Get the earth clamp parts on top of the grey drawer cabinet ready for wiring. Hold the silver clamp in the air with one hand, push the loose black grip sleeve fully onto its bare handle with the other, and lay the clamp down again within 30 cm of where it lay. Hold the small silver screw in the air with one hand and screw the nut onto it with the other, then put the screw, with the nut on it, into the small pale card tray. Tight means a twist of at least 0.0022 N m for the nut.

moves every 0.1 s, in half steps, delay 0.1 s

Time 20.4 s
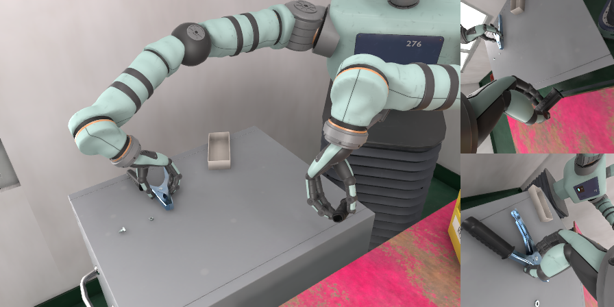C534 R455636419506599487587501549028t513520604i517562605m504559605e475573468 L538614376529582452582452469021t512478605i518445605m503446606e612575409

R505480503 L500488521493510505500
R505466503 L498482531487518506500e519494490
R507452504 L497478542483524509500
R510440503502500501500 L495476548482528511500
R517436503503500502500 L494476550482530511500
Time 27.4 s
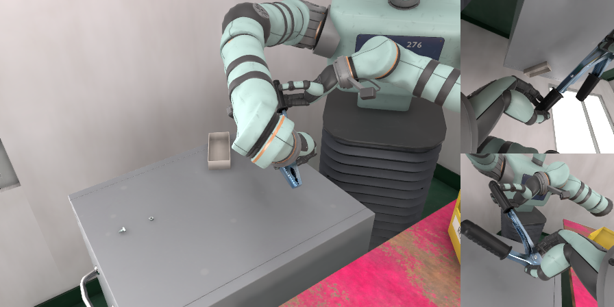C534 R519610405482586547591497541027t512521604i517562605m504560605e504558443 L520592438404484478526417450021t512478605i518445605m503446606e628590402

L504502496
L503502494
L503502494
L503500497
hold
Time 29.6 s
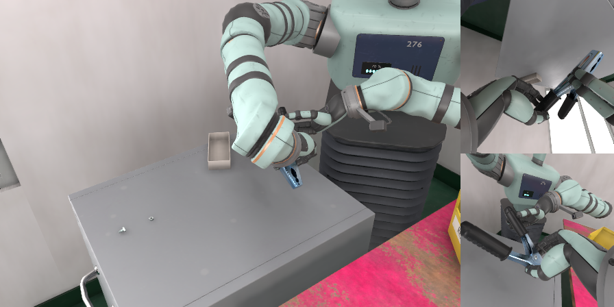C534 R519610404482586547591497541027t511521604i517561605m504560605e504558443 L522601424404484478526417450021t511478605i518445605m503446606e637594401

hold
L501500496
L502502490
L502504490
L502504490
L502504490
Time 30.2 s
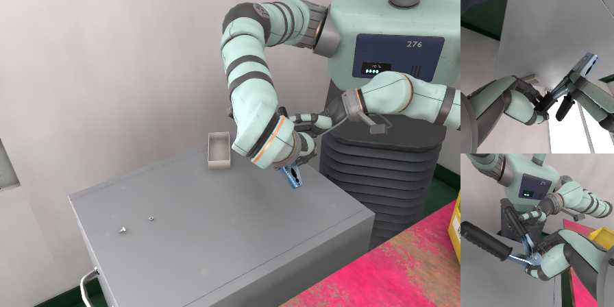C534 R519610404482586547591497541027t511521604i517561605m504560605e504558443 L522602422404484478526417450021t510478605i518444606m503446606e638594400

L500504492
L501502496
hold
L501498501
hold
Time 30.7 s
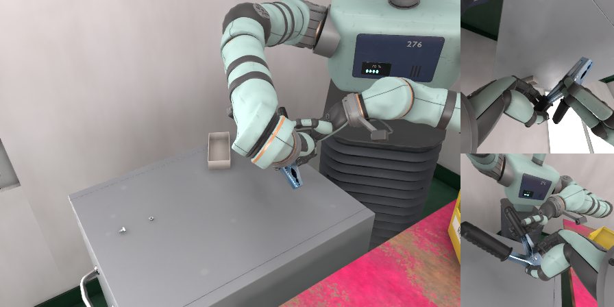C534 R519610404482586547591497541027t511521604i517561605m504560605e504558443 L522603420404484478526417450021t510479605i518444606m503445606e639594400

Rt504518495i501495499m500498499 Lt503491498i500505499m500504498
Rt504523493i501486496m500493498 Lt504476492i499514495m500509496
Rt506535485i500476492m500487496 Lt506464483i499522490m501513494
Rt506539481i500472490m500485495 Lt507461480i499525489m501515494
Li500524489m501515493
hold
Ri496473490
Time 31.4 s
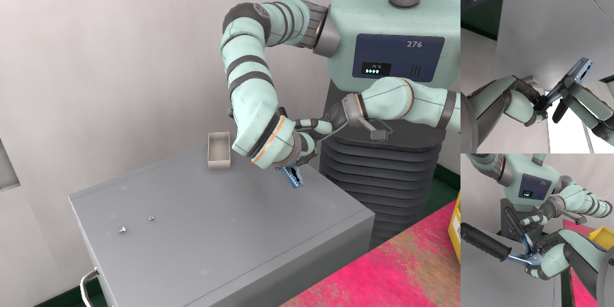C534 R520610404482586547591497541027t511522604i521562605m504560605e504558443 L522603420404484478526417450017t509476604i517446605m504446606e639594400

hold
L504500496
L503502492
Rt508540480 L502504490
L502506487
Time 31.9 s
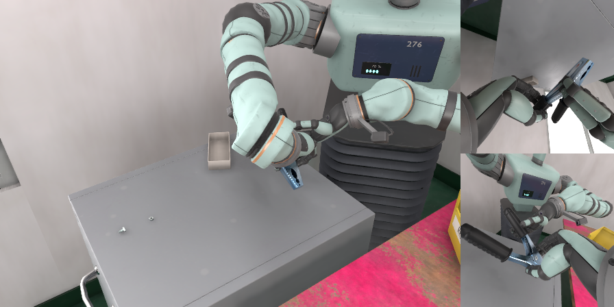C534 R519610404482586547591497541027t509521604i515561605m503560605e504558443 L522603419404484478526417450017t509475604i517446605m504446606e639593400

L502508484
L503508483
hold
hold
hold
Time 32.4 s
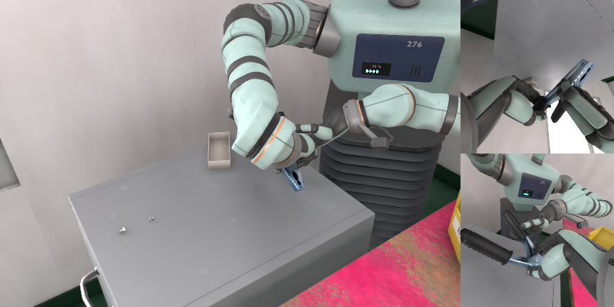C534 R519610404482587546591497541027t507521604i514561605m502560605e505559443 L522605418404483479525418449017t506475604i517446605m504445606e640593400

L504498496
L504496501
L503492506
L503490511
L503490514
Rt507540480 L501490516
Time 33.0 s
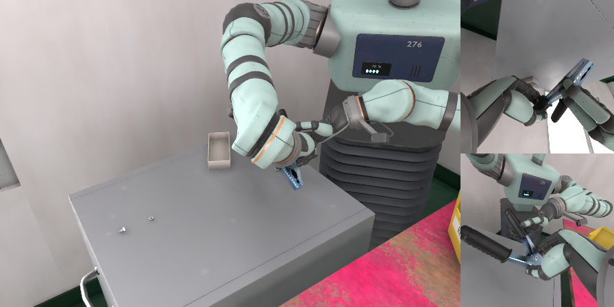C534 R519610404482586547591497541027t510521604i515561605m503560605e505558443 L522603419404484478525417450017t509475604i517446605m504446606e639593400

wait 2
L501494507t505462480m500514494
hold
Lt503470487i499519493m500511496
Lt501489497i500507498m500504499
Rt505540480 Lt500501500i500499500m500499500
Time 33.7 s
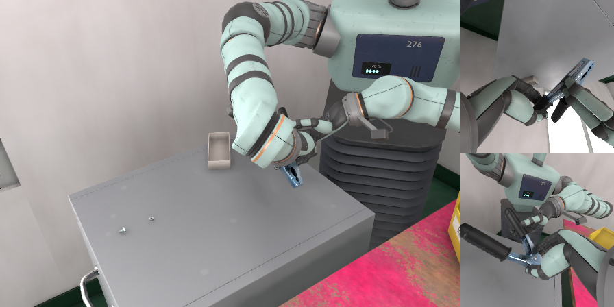C534 R519610405482586547591497541026t511521604i515561605m503560605e504558443 L522603420404484477526417450017t510476604i517446605m504445606e639594400

Lt500501500
L501494507t500501500i500498500m500498500
Lt500502500i500498500m500498500
Lt500506500i500495500m500495500
Lt501508500i500492500m499492500
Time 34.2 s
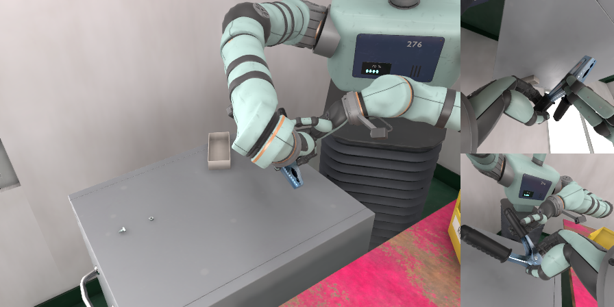C534 R519610405482586547591497541026t509521604i515561605m503560605e504558443 L522602421404484478526417450024t511479605i518443605m505443606e638593400

Lt501506500i500494500m499494499
Rt506539480 Lt501503500i500497500m499497499
hold
hold
hold
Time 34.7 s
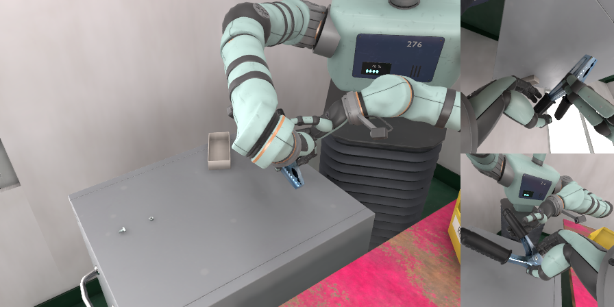C534 R519610405482586547591497541026t508522604i515561605m503560605e504558443 L522602421404484478526417450037t512485605i518436605m503436605e638593400

hold
L517500506
L538502511e531514498
L563506511503498497500e554516498
R501496504 L580512511509494492500e568512498
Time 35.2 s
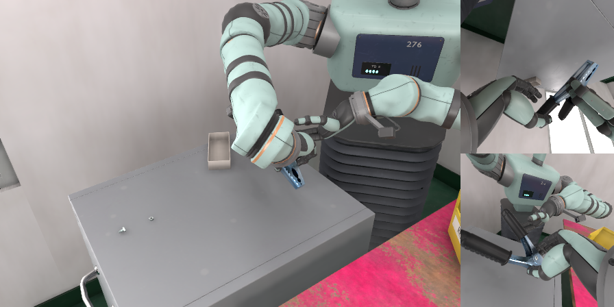C534 R519610405482586547591497541026t507522604i515561605m503560605e504558443 L527603422404484477525417450037t512485605i518436605m503436605e642595400

R491500506494504500500 L572508505516490488500
R474506505490508498500 L555506497523486483500
R449512508482512495500 L543506492526482481500
R429518507475514494500 L538506491524482479500
R421520507470516492500 L538504491524484479500
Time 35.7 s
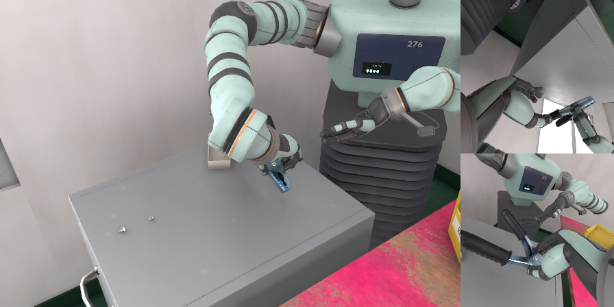C534 R511613405487591539594499535026t507522604i515561605m503560605e498559447 L544607421407503464521424438037t512485605i518436605m503436605e655594399

R419520506470518492500 L538504488526482481500
R418520507470520492500 L538504488524482482500
R416520506470518492500 L540502489523484481500
R419522506472518494500e467518535 L540502489524484479500
R422528506472518494500 L538504488526482481500
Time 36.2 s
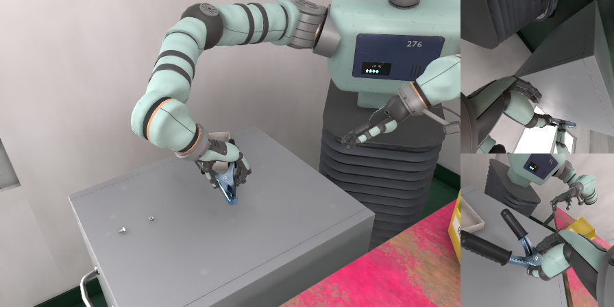C534 R488620405499599513598499518026t507522604i515561605m503560605e482562460 L555609417417530453519437425037t512485605i518436605m503436605e662585399

R438544505476514495500 L537506486526482481500
R459558504484510498500 L537504486524484479500
R480550503492506500500 L537504486523484481500
R499532501 L536504488522484482500
R506520503 L528502492517488486500
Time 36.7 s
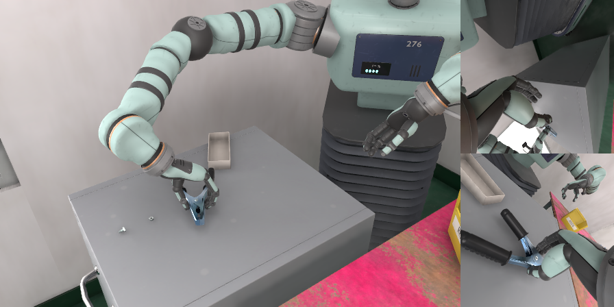C534 R475633404503600497600497508026t507522604i515561605m503560605e476570466 L565612413432555451522452415037t512485605i518436605m503436605e668577400

R504512504t509539481 L518500496511492492500
R503504503 L510498499
L504498501501498499500
hold
hold
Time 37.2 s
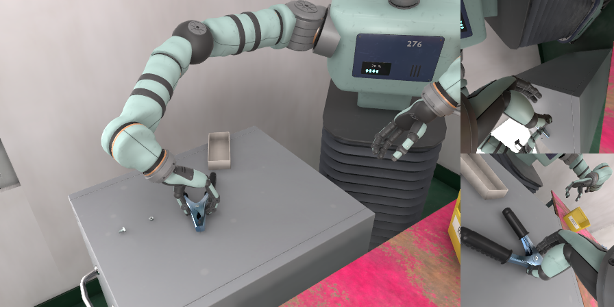C534 R475636404503600497600498508026t508522604i515561605m503560605e476572466 L569613412439563452525457413037t512485605i518436605m503436605e670575401

hold
hold
hold
R504494501
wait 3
Rt503522494i501486497m501493498
Rt500501500i500499500m500499500
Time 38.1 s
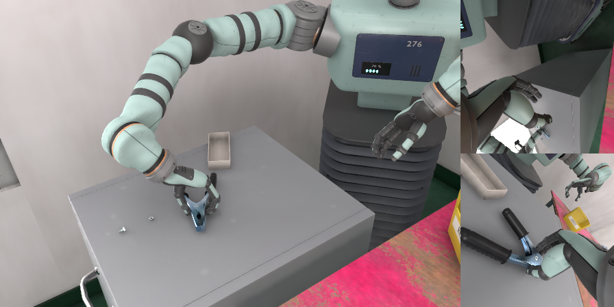C534 R476636404503600497600498508026t508522604i515561605m503560605e476572466 L569613412439563452524457413037t512485605i518436605m503436605e670575401

Rt500499500i500501500m500501500
Rt500499500i499502500m500502500
Ri499502500m500502500
Rt500499500i500502500m500503500
Rt502492499i501506500m500506500
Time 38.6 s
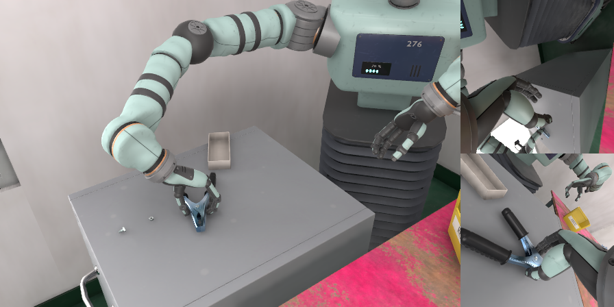C534 R476636404503600497600498508032t508518605i515564605m503563605e476572466 L569613412439563452524457413037t512485605i518436605m503436605e670575401

Rt503493500i502505500m500504500
Rt504496500i502502500m500501500
Ri502498500
hold
hold
R503486503
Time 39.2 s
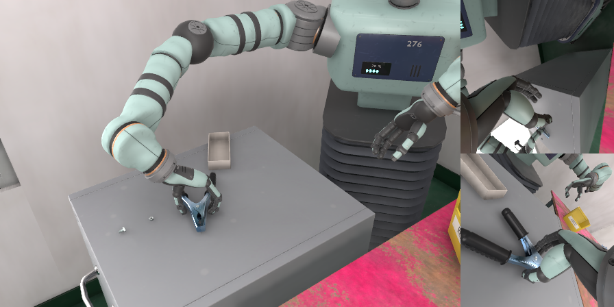C534 R476636404503600497600498508041t512512605i518567605m503566605e476572466 L569613412439563452524457413037t512485605i518436605m503436605e670575401

R503474503
R503460503
R503448503
R503454503
R503470503
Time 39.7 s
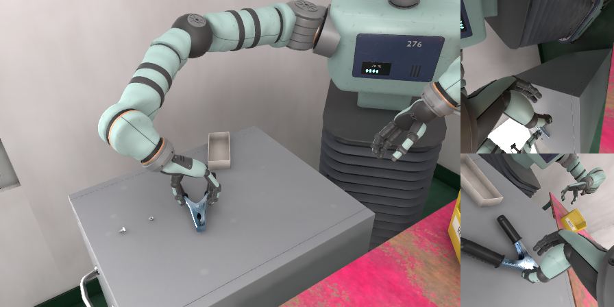C534 R476628404503600497600498508041t512512605i518566605m503566605e476568467 L569613412439563452524457413037t512485605i518436605m503436605e670575401

R503484503
hold
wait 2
Ri500501500m500499500
Rt500495501i499507501m500491496
Rt500487501i497515501m501478483
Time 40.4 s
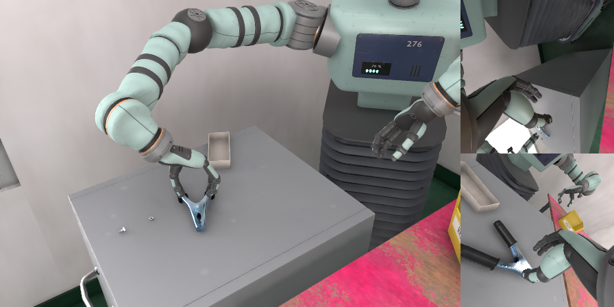C534 R476625404503600497600498508041t512512605i518566605m503566605e476566468 L569613412439563452524457413037t512485605i518436605m503436605e670575401

Rt501481499i496519499m502473467
Rt500482498i496515497m502482464
Rm501492475
Rt500495499m500499490
Rm500500496
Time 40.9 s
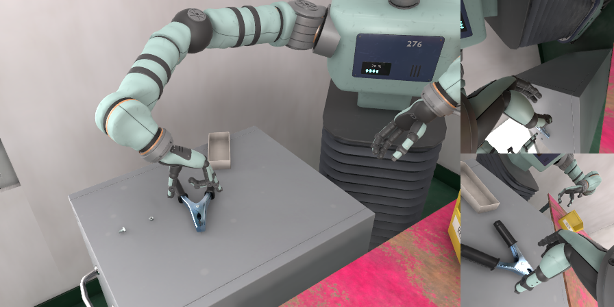C534 R476625404503600497600498508058t512491604i513586605m505537566e476566468 L569613412439563452524457413037t512485605i518436605m503436605e670575401

hold
Rm500500499 Li500499500m500501500
Lt500506501i499493501m500508497
Lt500515501i497484501m501521483
Lt501521499i496479499m501526466
Lt500519498i496483497m501518467
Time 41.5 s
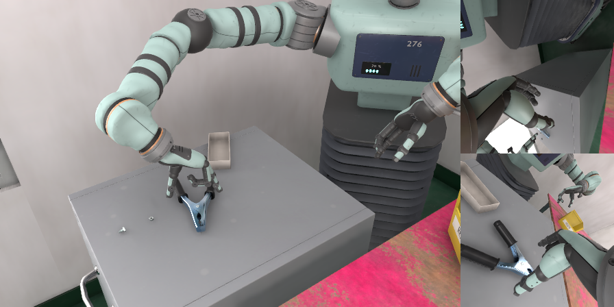C534 R476625404503600497600498508059t513490603i513586605m505537563e476566468 L569613412439563452524457413045t512495606i516424607m504452595e670575401

Li498490497m500506476
Lm501500489
Lm501500495
hold
Lt501500500m500500499
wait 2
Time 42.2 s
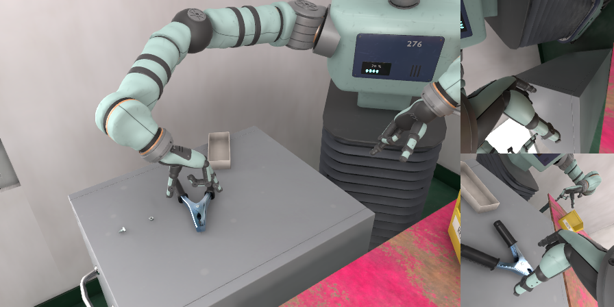C534 R476625404503600497600498508059t513490603i513586605m505537563e476566468 L569613412439563452524457413060t513510603i513413605m505463563e670575401

R497496500500506500500t500502501i500497501 Lt500493501i499503501
R487496498499512501500t500507501i500492496 Lt500490499i499508498
R476494495499522501500t500510498i500488491 Lt500487493i500512492
R468494492499530501500t500511494i500490488 Lt500487487i500511488
R463494491497534503500i500491489 Lt500490488i501510488
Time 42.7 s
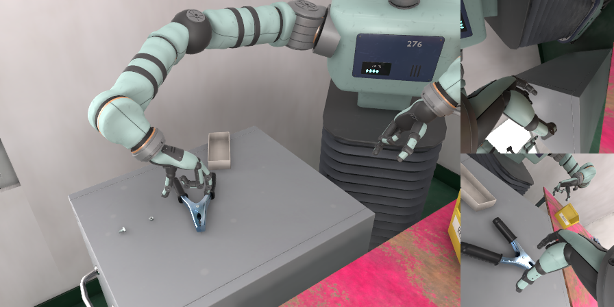C534 R471624403502600497600498495046t512497603i513574600m505537563e475567468 L569613412439563452524457413041t513497600i513425601m505463563e670575401

R463494491497534503500t501504495i501490494 Lt500489492i501510493
R463494491497536503500t497498492i501490497 Lt500490497i501510497
R463494491497536503500i501490500 Lt501489499i501510499
R463494491497536503500t499500488i501492500 Lt501490500i501510500
R462494489497536503500t500507492 Li500505500
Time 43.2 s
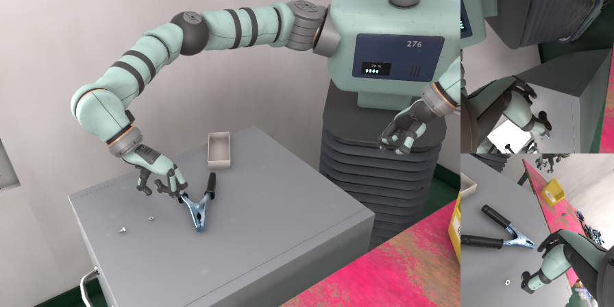C534 R460624400498600495593500463029t513506597i514559592m505537563e474569471 L569613412439563452524457413017t514481591i514441591m505463563e670575401

R462494489496536504500t501511495i501496500 Li500504500
R462494489496536504500t501511498i500497500 Lt500501499i500503499
R462494492497534503500t501510499 Lt500497497i502511495m500500498
R463496491497534503500t501508500i500499500 Lt500501500i500501500m500500499
R463498491497536503500t500503498i501493497m500500499 Lt500497499i500503499
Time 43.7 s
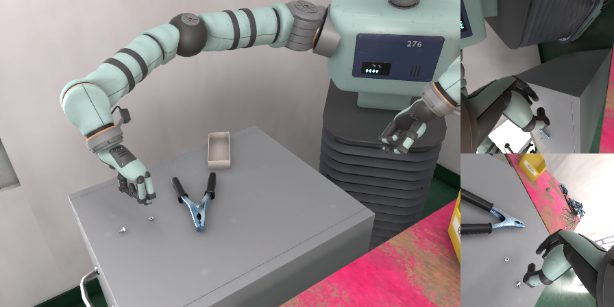C534 R448623396494600494575500434013t514520591i515554592m505537562e473570472 L569613412439563452524457413006t514475589i516451589m505463562e670575401

R463500491497536503500t500498500i500499500m500499500 Lt500500501i499495502m500500501
R466514491497532503500t500502500i500501500m500500501 Li499497502
R470530492497528503500t500503499i500499499m501500500
R485534496497518503500t501511496i502491495m500500498
R499532501t500501500i500501500m500500499
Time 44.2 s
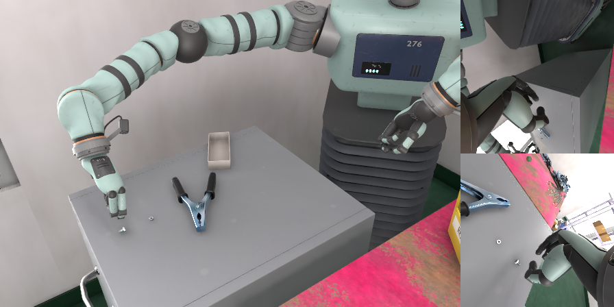C534 R438629393491599494552500415007t514524590i515551590m506536562e472573472 L569613412439563452524457413007t514475590i515447592m505463562e670575401

R504518504t500499501i499504502m500500501
R506502503
Rm500500501
hold
R504498501
R504508501
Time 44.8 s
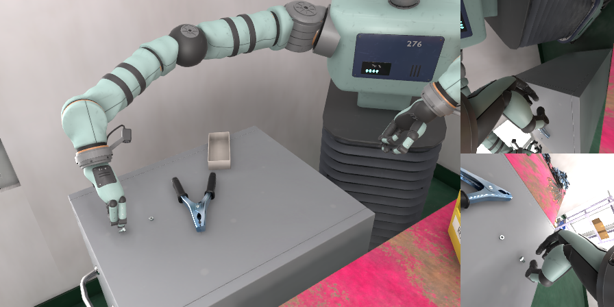C534 R438632393490599494551500414007t515525590i515553591m505536563e472576472 L569613412439563452524457413008t514475590i515446592m505463562e670575401

R506520503501498501500
R506528503
R504528501
R504518501500500500500
R506508503
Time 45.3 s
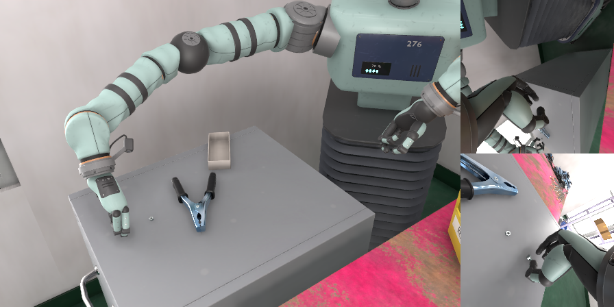C534 R438639393490599494552500415007t515525590i515553591m505536563e473580470 L569613412439563452524457413008t514475590i515446592m505463562e670575401

R506502503
hold
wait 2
R504496504
hold
hold
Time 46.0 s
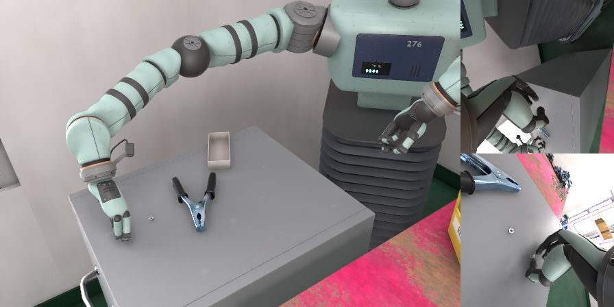C534 R438641393490599494552500415007t515525590i515553591m505536563e473581469 L569613412439563452524457413008t514475590i515446592m505463562e670575401

hold
Rt500505500i500495500
hold
Ri501495500
Ri501495500
Rt500502500i501495500
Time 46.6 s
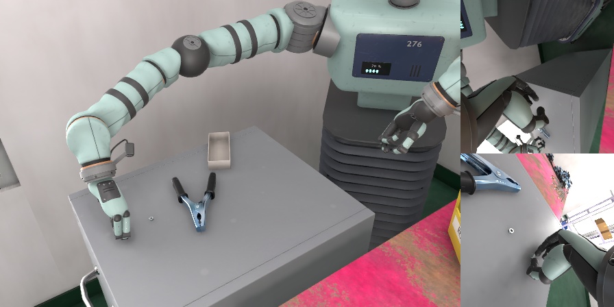C534 R438641393490599494552500415000t515529590i515548591m505536563e473581470 L569613412439563452524457413008t514475590i515446592m505463562e670575401

Ri500495500
Rt500503500i500496500
Rt500500499i500499500
Rt501502498i501498498m500500499
Rt501504497i501496497m500500497
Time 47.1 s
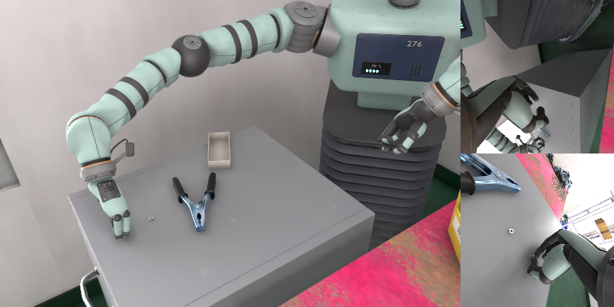C534 R438641393490599494552500415000t514530590i516544592m505536563e473581470 L569613412439563452524457413008t514475590i515446592m505463562e670575401

R504498501
Rt500506498i500495497m500500497
Rm500500497
R504496504i501495498
Rm500500497
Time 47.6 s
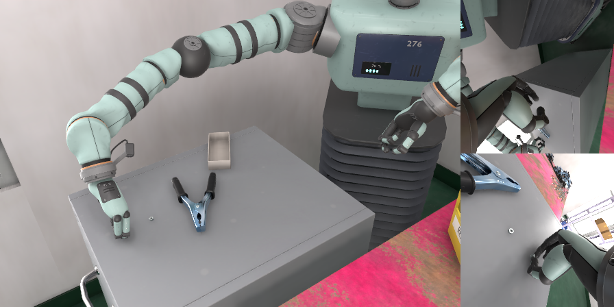C534 R438641393490599494552500415000t514531590i516544591m506537558e473581469 L569613412439563452524457413008t514475590i515446592m505463562e670575401

hold
R503494503
R503490503m500500498
R506484503
R506482503t501504498i501496497m500500498
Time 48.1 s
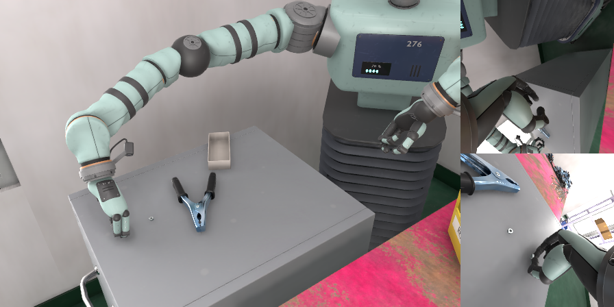C534 R438640393490599494552500415000t514531590i516544592m506537555e473581469 L569613412439563452524457413008t514475590i515446592m505463562e670575401

R506486503t501502499i501497498m500501499
Rt501501499i500498498m500501501
R504494504
Rm500500502
hold
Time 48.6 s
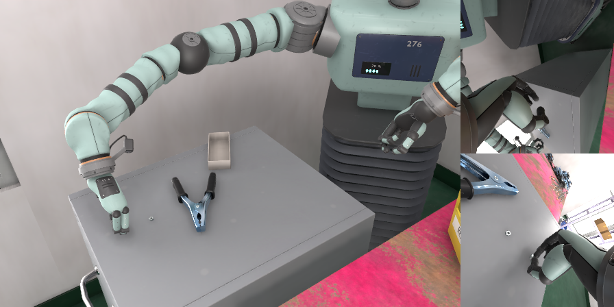C534 R438638393490599494552500415000t515531590i516544591m506537555e473579470 L569613412439563452524457413008t514475590i515446592m505463562e670575401

hold
Rm499498499
hold
Rm499498499
Rm500498499
Rm500498500
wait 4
R514482509501494501500
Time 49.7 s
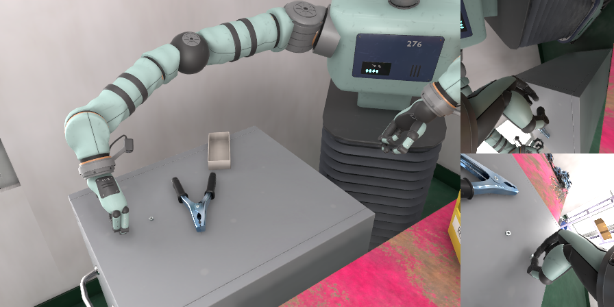C534 R438638393490599494552500415000t515531590i516544591m505533555e473579470 L569613412439563452524457413008t514475590i515446592m505463562e670575401

R525468520503488500500e493468518
R540450533503478500500e488450534
R554438542504470501500
R557446539506464503500
R555464531506462503500
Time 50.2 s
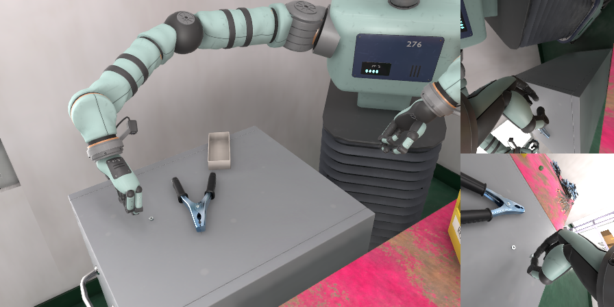C534 R446629399489599495564503424000t515531590i516544591m505533555e470568479 L569613412439563452524457413008t514475590i515446592m505463562e670575401

R549480522507462502500
R546490519507462502500
R545494518507462502500
R546496516506462503500
R546496516506460503500
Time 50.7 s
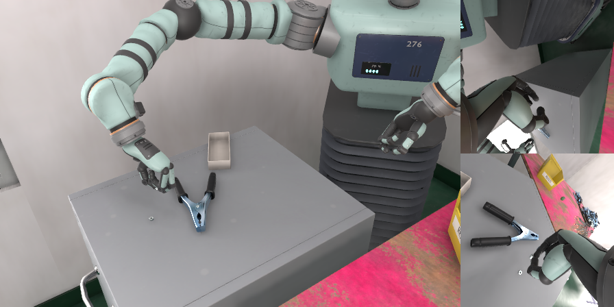C534 R458625405488599496587509451000t515531590i516544591m505533555e469563482 L568613412439563452524457413008t514475590i515446592m505463562e670575401

R544496516507462502500
R545496515507462502500
R545498515506462503500
R544498516506462503500
R545496518506462503500
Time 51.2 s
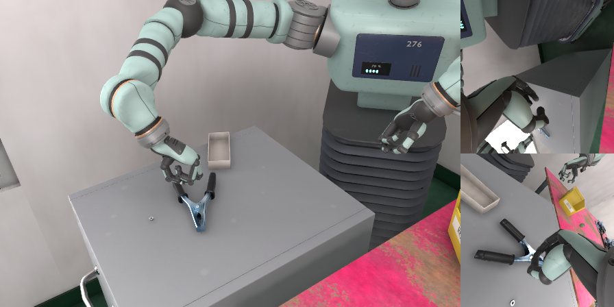C534 R470625409487599497598513487000t515531590i516544591m505533555e471562479 L569613412439563452524457413008t514475590i515446592m505463562e670575401

R545496518506462503500
R544496516507462502500
R544496516507462502500
R544498516506464503500e512488478
R544498516506464503500
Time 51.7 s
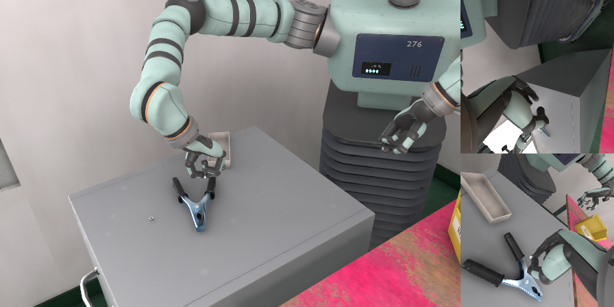C534 R482625413485599497596515524000t515531590i516544591m505533555e473559476 L569613412439563452524457413008t514475590i515446592m505463562e670575401

R544496516506462503500
R545496518506462503500
R544498516506462503500
R544498516506462503500
R544496516506464503500
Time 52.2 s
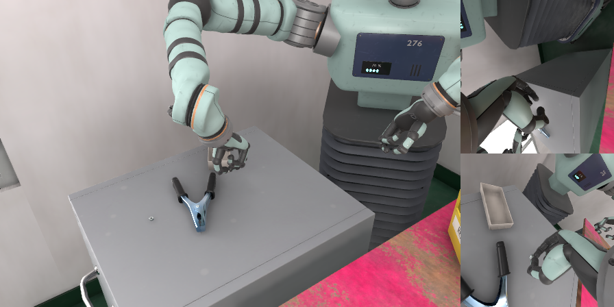C534 R493625417483599496581516557000t515531590i516544591m505533555e476556472 L569613412439563452524457413008t514475590i515446592m505463562e670575401

R544496516507464502500
R544498516507462502500
R544498516506462503500
R544498516506462503500
R542498518506462503500
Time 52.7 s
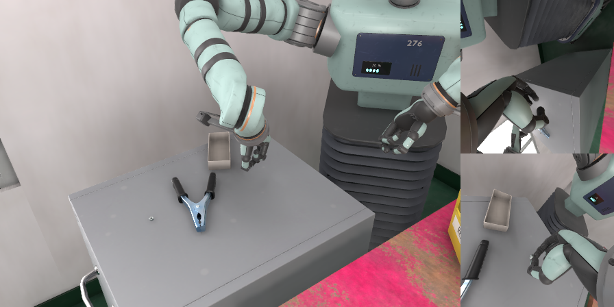C534 R505625421482598496555514583000t515531590i516544591m505533555e481553467 L569613412439563452524457413008t514475590i515446592m505463562e670575401

R542498518506464503500
R544496516506464503500e530488471
R542496515506462503500e532486472
R541500516507462502500e532488472
R537504515507462502500
